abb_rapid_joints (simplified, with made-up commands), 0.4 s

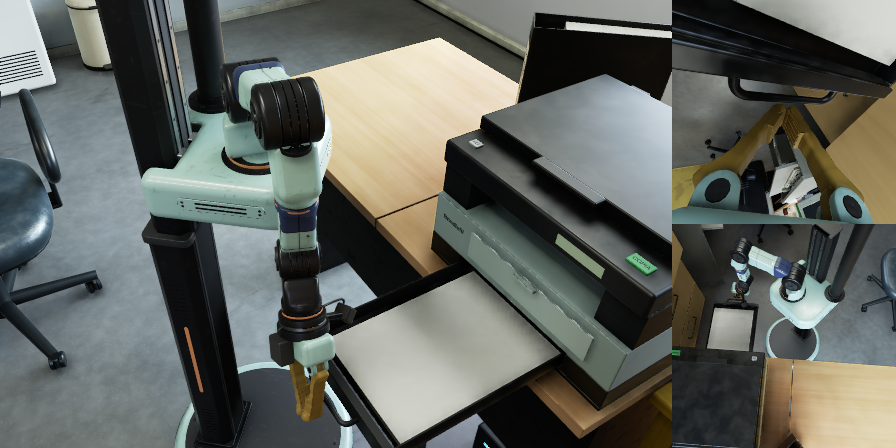R joints 62 61 124 9 -29 -113, 190 -279 33, 12 -39 -91, 66 -66 37, 0. Torso joints 753. Camera 314 -745 783, -14 75 -65, 98 18 0
MoveAbsJ [61.9,61.4,123.7,8.8,-29.0,-113.2], v10, fine, tool0;
g_MoveTo 0.0;
Set_torso [753.4];

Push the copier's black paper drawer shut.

MoveAbsJ [49.4,61.6,124.7,16.7,-29.2,-108.1], v150, fine, tool0;
